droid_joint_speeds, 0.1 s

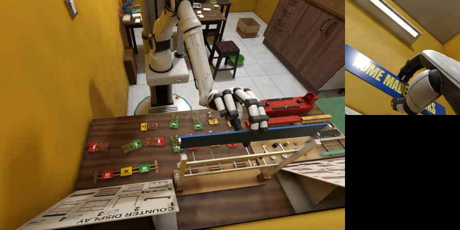R joints -19 34 103 48 -104 19, 829 188 387, 100 -2 0, 0 0 100, 55, tips 21 23 177, 34 99 178, 9 99 178, -14 61 79, -31 60 72. Torso joints 473. Base. Camera 1013 -53 743, -60 9 -79, 14 99 1

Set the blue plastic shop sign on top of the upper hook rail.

[0.00, 0.10, -0.21, 0.01, 0.09, -0.08, 0.70, 0.000, 0.000, 0.000, 0.000, 0.000, 0.000, 0.000, 0.000, 0.000, 0.000, 0.000, 0.000, 0.000, 0.000, 0.000, 0.000, 0.000, 0.000, 0.00]
